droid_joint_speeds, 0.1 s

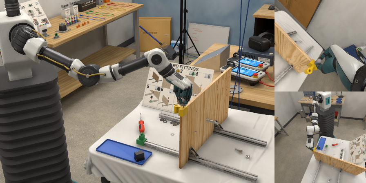R joints 54 34 53 7 -74 19, 590 -604 1097, 3 -4 -100, 76 -65 5, 0, tips 15 36 124, 16 58 125, 7 45 62, -10 44 55, -22 43 50. Torso joints 438. Base. Camera -103 -1890 1853, 32 84 -44, 93 -37 -3

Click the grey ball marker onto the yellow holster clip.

[-0.09, 0.01, 0.03, 0.03, 0.04, 0.03, 1.00, 0.000, 0.000, 0.000, 0.000, 0.000, 0.000, 0.001, 0.000, 0.011, 0.001, -0.012, 0.013, 0.000, 0.000, 0.000, 0.000, 0.000, 0.000, 0.00]
